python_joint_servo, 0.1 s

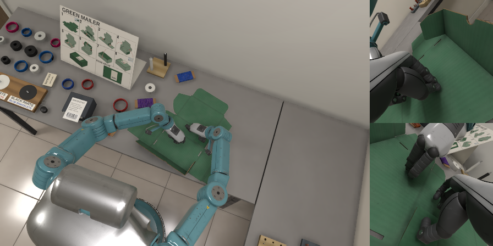R joints 76 9 -76 38 108 -61 -73, 600 -37 10, 1 7 -100, 6 100 7, 29, tips 16 16 107, 16 77 108, 6 43 75. L joints 57 16 -53 77 70 -70 -44, 520 18 15, 2 -1 -100, -9 100 -1, 0, tips 13 -47 121, 21 -42 122, 6 -49 123. Torso joints 273. Base. Camera 146 -209 1381, 32 17 -93, 58 -81 5
right.servo_j([1.330, 0.159, -1.319, 0.662, 1.881, -1.061, -1.271])
right.gripper.move(0.029)
right.move_thumb(0.016, 0.016, 0.107)
right.move_index(0.016, 0.077, 0.108)
right.move_middle(0.006, 0.043, 0.075)
left.servo_j([0.997, 0.281, -0.924, 1.343, 1.224, -1.223, -0.767])
left.gripper.move(0.000)
left.move_thumb(0.013, -0.047, 0.121)
left.move_index(0.021, -0.042, 0.122)
left.move_middle(0.006, -0.049, 0.123)
torso.move(0.273)
base.move(0.000, 0.000, 0.000)

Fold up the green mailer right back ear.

right.servo_j([1.334, 0.217, -1.284, 0.730, 1.905, -1.082, -1.266])
right.move_thumb(0.016, 0.015, 0.106)
right.move_middle(0.006, 0.043, 0.074)
left.servo_j([0.988, 0.274, -0.931, 1.317, 1.227, -1.219, -0.782])
left.move_thumb(0.020, -0.077, 0.104)
left.move_index(0.018, -0.025, 0.111)
left.move_middle(0.005, -0.037, 0.118)
base.move(0.000, 0.000, 0.001)
